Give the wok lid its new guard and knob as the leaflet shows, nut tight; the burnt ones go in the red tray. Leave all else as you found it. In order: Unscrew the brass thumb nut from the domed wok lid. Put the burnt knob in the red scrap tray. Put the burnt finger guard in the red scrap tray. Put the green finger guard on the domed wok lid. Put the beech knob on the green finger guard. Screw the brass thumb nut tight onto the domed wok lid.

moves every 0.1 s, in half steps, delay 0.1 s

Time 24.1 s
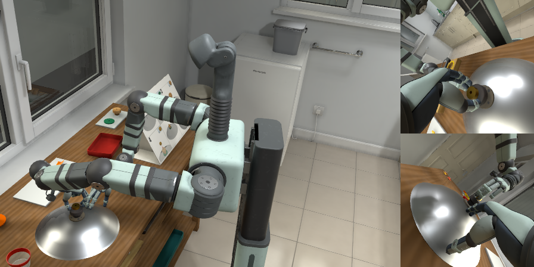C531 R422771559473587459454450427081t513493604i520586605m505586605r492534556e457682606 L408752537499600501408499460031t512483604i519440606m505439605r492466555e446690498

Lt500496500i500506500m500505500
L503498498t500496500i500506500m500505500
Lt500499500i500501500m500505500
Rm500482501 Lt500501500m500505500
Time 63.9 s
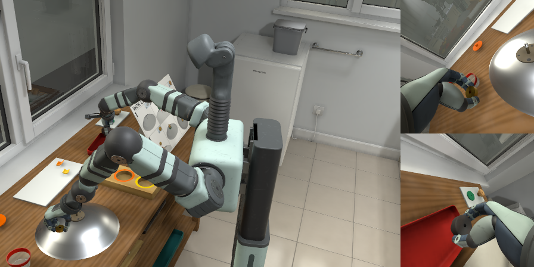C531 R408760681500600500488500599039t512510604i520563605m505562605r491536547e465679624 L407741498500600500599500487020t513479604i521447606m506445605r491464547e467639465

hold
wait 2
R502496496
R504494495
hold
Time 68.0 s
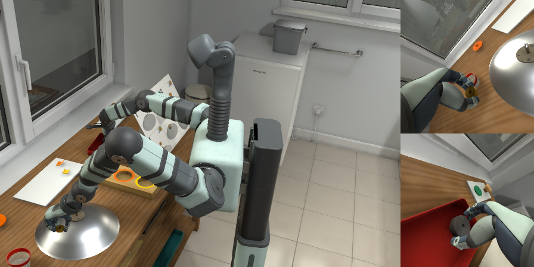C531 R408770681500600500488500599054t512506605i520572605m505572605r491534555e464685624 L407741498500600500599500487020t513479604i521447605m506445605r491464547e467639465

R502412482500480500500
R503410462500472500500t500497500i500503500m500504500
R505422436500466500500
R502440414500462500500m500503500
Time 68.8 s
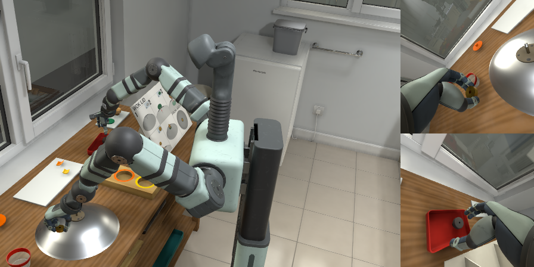C531 R409745655500600500447500585060t512503605i520575605m505576605r491534555e475651620 L407741498500600500599500487020t513479604i521447605m506445605r491464547e467640465

R504498388500462500500
R503498387498462501500
R502498390498464501500
R502498390499464498500e496488473
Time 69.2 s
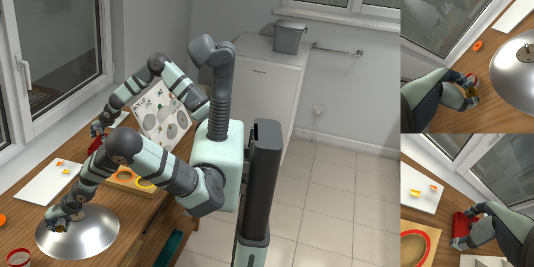C531 R409745634500600500428500569060t512503605i520575605m505576605r491534555e476646615 L407741497500600500599500487020t513479604i521447605m506445605r491464547e467640465

R502498390499462498500
R502498390500462500500
R502498390498462501500
R502498390498462501500
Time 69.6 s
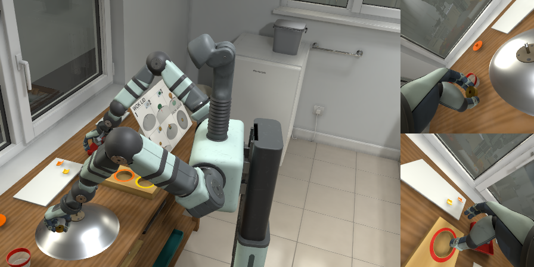C531 R409745607500600500410500544060t512503605i520575605m505576605r491534555e475642607 L407741498500600500599500487020t513479604i521447606m506445605r491464547e467639465

R503498391500462500500
R503498391500462500500
R502498390498462501500
R502498390498462501500
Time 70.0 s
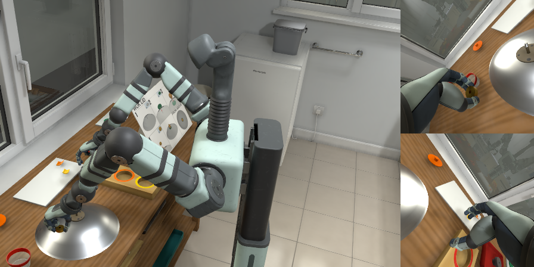C531 R409745587500600500402500520060t512503605i520575605m505576605r491534555e474642600 L407741497500600500599500487020t513479604i521447606m506445605r491464547e467639465

R502498392500462500500
R503498391500462500500
R503500391500462500500
R502502392497464499500
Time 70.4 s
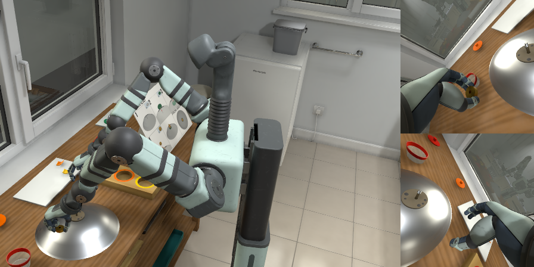C531 R409744563500600500400500492060t512503605i520575605m505576605r491534555e472642591 L407741497500600500599500487020t513479604i521447605m506445605r491464547e467639465

R500506393497464499500
R502510411500468500500
R504512434500474500500 Lt501489497i498506499m499504499
R504510463498486501500
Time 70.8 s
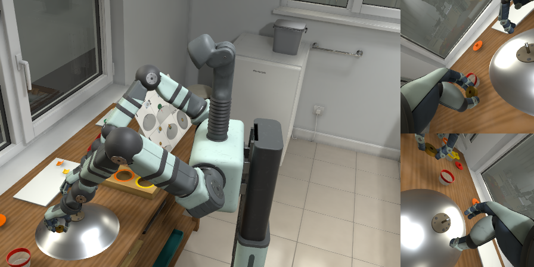C531 R409746541500600500406500467060t512503605i520575605m505576605r491534555e469646581 L407741497500600500599500487020t513479604i521447606m506445605r491464547e467639465

R501504487498494501500
hold
hold
hold
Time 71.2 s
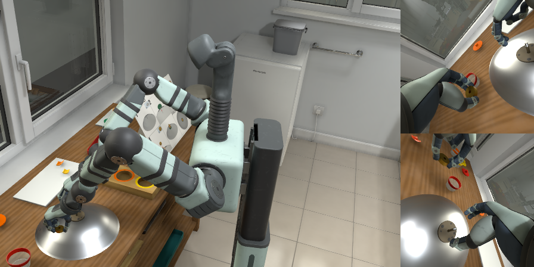C531 R409748536500600500408500460060t512503605i520575605m505576605r491534555e468648579 L407741497500600500599500487020t513478604i520446606m504445605r491464547e467639465

hold
hold
R503500505
hold
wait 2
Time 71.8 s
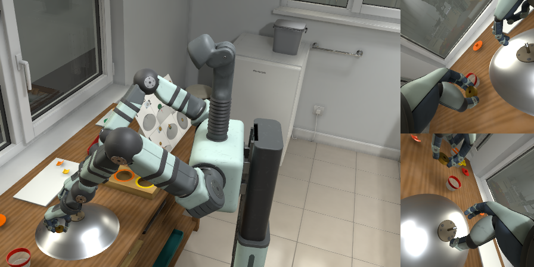C531 R409748537500600499408500461060t512503605i520575605m505576605r491534555e468648580 L407741497500600500599500487020t513478604i520446606m504445605r491464547e467639465

Ri499501500m500499500
Rt500497500i498505500m499489497
Rt500492500i495509500m499471484
Rt500488499i494511499m500466469
Rt501489499i495509499m501473465
Rm501488476 Lt500490498i499507498
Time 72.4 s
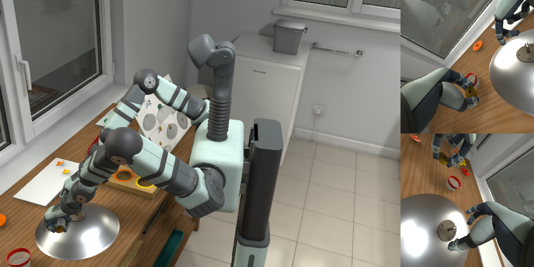C531 R409748537500600499408500461058t512496605i516584605m504548590r491534555e468648580 L407741497500600500599500487020t513478604i520446606m504445605r491464547e467639465

Rt500498499
Rm500499495
Rm500500496
hold
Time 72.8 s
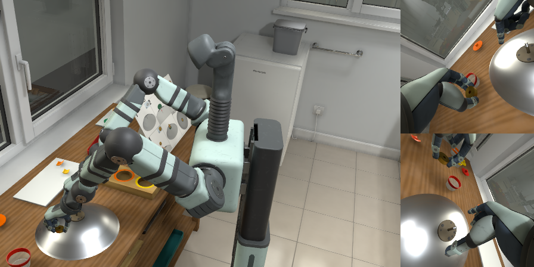C531 R409748537500600499408500461059t513490603i513587604m505536566r491534555e468648580 L407741497500600500599500487020t511478604i520446606m504445605r491464547e467639465

hold
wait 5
R501502502t500507502i499498501
R499508503t500510499i499495501
R498518501t500509498i499491498
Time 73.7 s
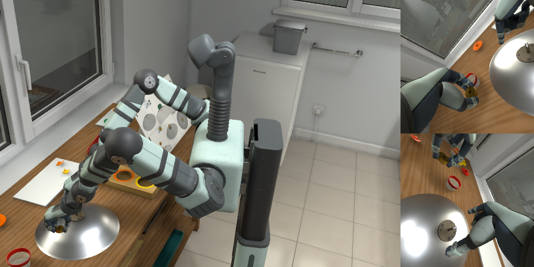C531 R409748537500600499408500461056t512493604i513586605m505536563r491534555e468649580 L407741497500600500599500487020t511478604i520446606m504445605r491464547e467639465

R498528501t500507495i500495498
R499538503t500504495i500496495
R499544503t500503499i500498499
R501548502t500505501i500493499m500500498r500500499
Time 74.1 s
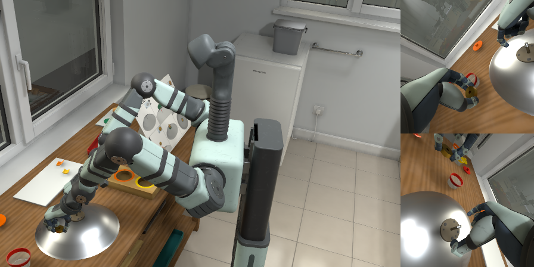C531 R408754537500600499408500461043t512502600i512578603m505536563r491534555e465652579 L407741497500600500599500487020t511478604i520446606m504445605r491464547e467639465

R503546501t500500498i500498497m500500499r500500501
R503538501t500502498i500499500r500500501
R503528501t500505498i500497501m500500499r500500499
R503516501t500498499i500501498m500500501r501500500 Lt503490498
